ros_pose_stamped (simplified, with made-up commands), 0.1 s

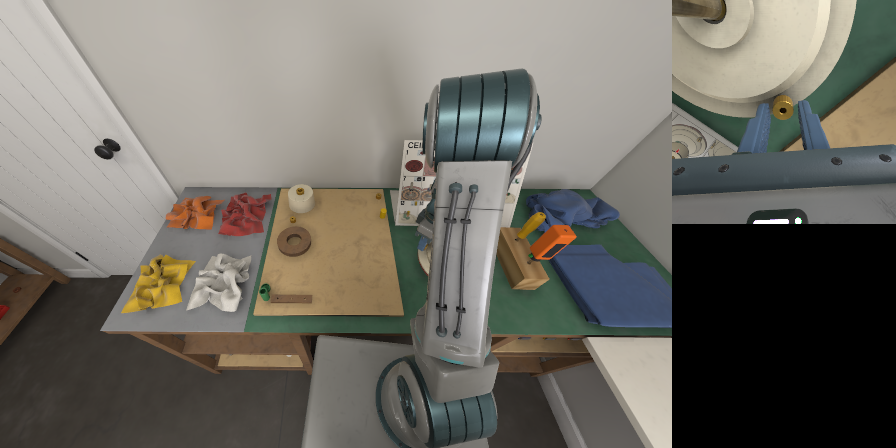R 473 -69 88, 0 0 -100, -81 59 0, 29. Base. Camera 0 158 716, 64 7 -77, 10 -99 0
pose: {position: {x: 0.4732, y: -0.0687, z: 0.0881}, orientation: {x: 0.454, y: -0.891, z: 0.000, w: 0.001}}
gripper: {position: 0.0285}
base: {forward: 0.0000, left: 0.0000, turn_left: 0.000}

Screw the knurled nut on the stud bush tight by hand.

pose: {position: {x: 0.4733, y: -0.0696, z: 0.0880}, orientation: {x: 0.616, y: -0.788, z: 0.000, w: 0.001}}
